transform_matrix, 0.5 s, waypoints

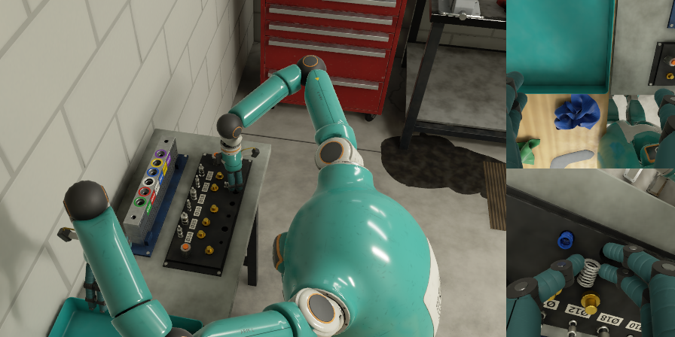R 378 -292 19, -2 2 -100, -48 88 3, 15, tips 0 -15 146, 12 20 146, -12 15 146. L 469 257 335, 0 0 -100, 0 -100 0, 126, tips 0 75 145, 12 -74 147, -12 -74 147. Base. Camera 42 757 1305, 17 -65 -74, -97 -24 -1
right matrix: -0.879 -0.476 -0.018 0.378 -0.476 0.879 0.025 -0.292 0.004 0.031 -1.000 0.019; gripper: 0.015; thumb: 0.000 -0.015 0.146; index: 0.012 0.020 0.146; middle: -0.012 0.015 0.146
left matrix: 1.000 0.000 0.001 0.469 0.000 -1.000 -0.002 0.257 0.001 0.002 -1.000 0.335; gripper: 0.126; thumb: 0.000 0.075 0.145; index: 0.012 -0.074 0.147; middle: -0.012 -0.074 0.147
base: 0.000 0.000 0.000

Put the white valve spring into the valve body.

right matrix: -0.880 -0.475 -0.018 0.378 -0.476 0.879 0.025 -0.292 0.004 0.031 -1.000 0.029; gripper: 0.001; thumb: 0.000 -0.011 0.144; index: 0.012 0.019 0.146; middle: -0.012 0.009 0.143
